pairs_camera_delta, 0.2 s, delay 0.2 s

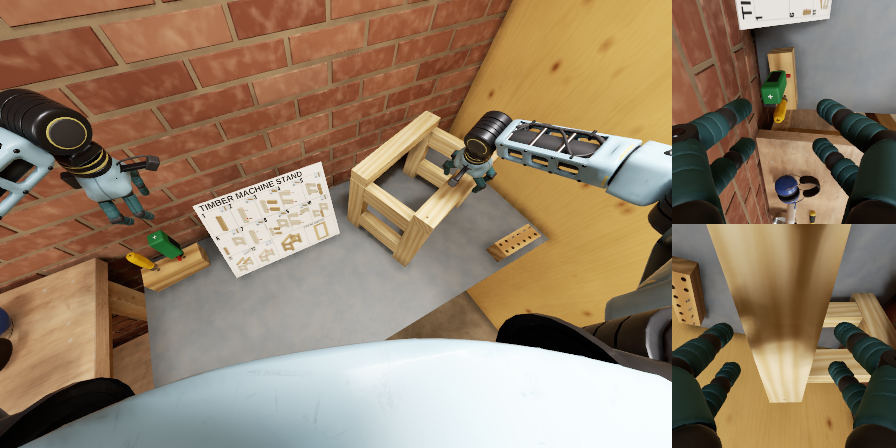R 382 -143 689, 30 20 93, -70 -61 36, 78, tips 19 -47 131, 19 47 131, -19 47 131, -19 -47 131. L -438 -42 512, -19 44 88, 42 85 -33, 50, tips 19 33 131, 19 -33 131, -19 -33 131, -19 33 131. Base. Camera 1596, 0 -51 -86

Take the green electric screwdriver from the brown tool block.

R: position x=-8 y=-34 z=-47 rotation rx=-0.1 ry=+0.1 rz=+0.0 grip=-1 thumb thumb_x=+0 thumb_y=+0 thumb_z=+0 index index_x=+0 index_y=+0 index_z=+0 middle middle_x=+0 middle_y=+0 middle_z=+0 ring ring_x=+0 ring_y=+0 ring_z=+0 | L: position x=-47 y=+27 z=+66 rotation rx=-3.3 ry=+12.0 rz=+12.1 grip=+1 thumb thumb_x=+0 thumb_y=+1 thumb_z=+0 index index_x=+0 index_y=+0 index_z=+0 middle middle_x=+0 middle_y=+0 middle_z=+0 ring ring_x=+0 ring_y=+0 ring_z=+0 | base forward=+0 left=+0 turn_left=+0.0
